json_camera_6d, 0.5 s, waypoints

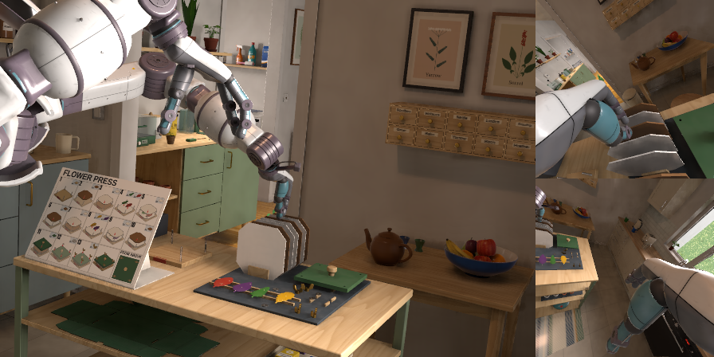R -124 -98 1310, -7 98 18, 94 1 34, 119, tips 21 -14 152, 30 130 154, 6 130 155. L 41 103 2169, -3 96 29, -30 27 -91, 0, tips 22 -44 153, 24 -72 155, 9 -54 93. Base. Camera 687, 8 -98 -18
{"right": {"position": [-0.124, -0.098, 1.310], "rotation": [-0.329, -0.191, 0.925, 0.942, 0.007, 0.337], "gripper": 0.119, "thumb": [0.021, -0.014, 0.152], "index": [0.030, 0.130, 0.154], "middle": [0.006, 0.130, 0.155]}, "left": {"position": [0.041, 0.103, 2.169], "rotation": [0.953, 0.113, -0.282, -0.303, 0.268, -0.915], "gripper": 0.000, "thumb": [0.022, -0.044, 0.153], "index": [0.024, -0.072, 0.155], "middle": [0.009, -0.054, 0.093]}, "base": [0.000, 0.000, 0.000]}

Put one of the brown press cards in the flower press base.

{"right": {"position": [-0.124, -0.098, 1.309], "rotation": [-0.329, -0.191, 0.925, 0.942, 0.007, 0.337], "gripper": 0.119, "thumb": [0.021, -0.014, 0.152], "index": [0.030, 0.130, 0.154], "middle": [0.006, 0.130, 0.155]}, "left": {"position": [0.036, 0.127, 2.177], "rotation": [0.953, 0.113, -0.282, -0.303, 0.269, -0.914], "gripper": 0.000, "thumb": [0.022, -0.044, 0.153], "index": [0.024, -0.073, 0.155], "middle": [0.008, -0.054, 0.092]}, "base": [0.000, 0.000, 0.000]}
